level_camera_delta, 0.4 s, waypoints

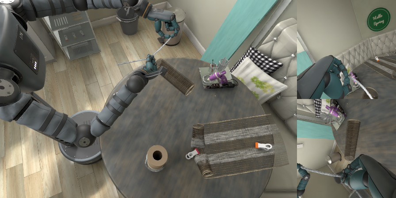R 7 592 510, -6 4 100, 50 87 0, 0, tips 15 40 125, 26 50 126, 6 50 125, -10 43 56, -22 42 51. L 98 516 553, 41 84 -36, -89 45 3, 0, tips 18 -37 107, 20 -52 109, 6 -45 63, -10 -43 56, -22 -42 51. Camera 1595, 0 89 46, 100 0 0

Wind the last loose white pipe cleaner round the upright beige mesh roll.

R520480500517522482500t501517494i496491497m499493497r500500500l500500500 L510480485472468529500t501487492i502512491m500500501r500500500l501501500
